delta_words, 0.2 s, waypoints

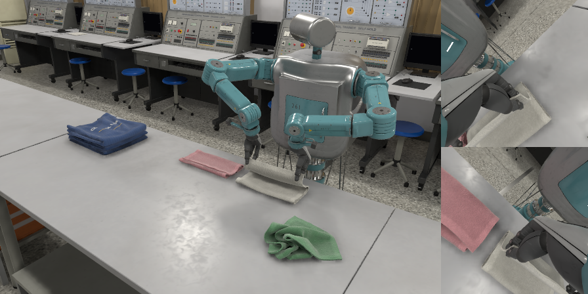R 113 716 1392, -23 93 -30, 57 37 73, 0, tips 14 38 125, 22 47 125, 4 47 126. L 295 716 1254, -22 93 -29, -57 -37 -74, 0, tips 15 -39 125, 22 -51 126, 4 -49 125. Base. Camera 1598, 0 42 91, 100 0 0

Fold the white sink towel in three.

R right 1 up 1 away 3 tipaway 0t506536482i496478488m501488493 L right 2 up 2 away 3 tipaway 0t505463481i496526486m501510494 B497500500
